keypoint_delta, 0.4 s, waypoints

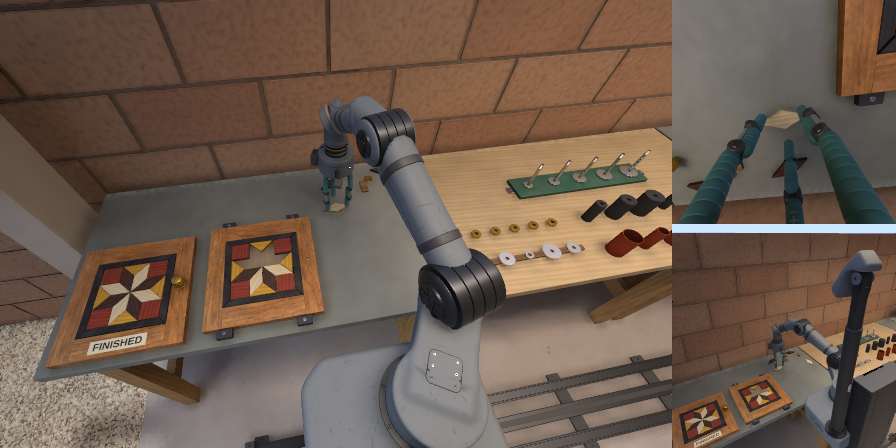R 0 722 660, 0 100 -1, -70 -1 -71, 56. Base. Head -10 52. Camera 768, 0 79 62, 100 0 0

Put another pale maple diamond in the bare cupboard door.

R501526500499501501500501500 B500500500 E499500
